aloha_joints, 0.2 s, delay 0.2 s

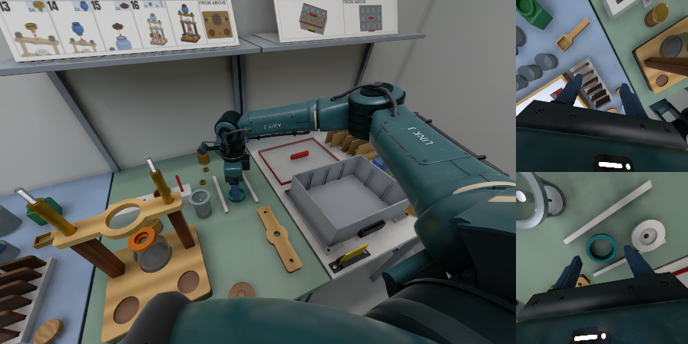R joints 92 29 -106 83 -87 75 -17, 519 -136 830, 1 0 -100, 95 -33 1, 77. L joints 115 73 -109 107 -79 81 -10, 443 339 963, 14 -15 -98, -69 -72 1, 68. Torso joints 336. Base. Head -23 42. Camera 106 -33 1270, 68 -29 -67, -39 -92 0
[2.006, 1.268, -1.906, 1.876, -1.382, 1.409, -0.176, 0.62, 1.600, 0.499, -1.848, 1.457, -1.520, 1.305, -0.289, 0.70, 0.336, 0.000, 0.000, 0.000, -0.406, 0.736]

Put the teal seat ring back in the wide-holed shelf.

[2.005, 1.268, -1.906, 1.875, -1.382, 1.409, -0.176, 0.62, 1.590, 0.495, -1.852, 1.454, -1.528, 1.296, -0.278, 0.70, 0.336, 0.000, 0.000, 0.000, -0.406, 0.736]
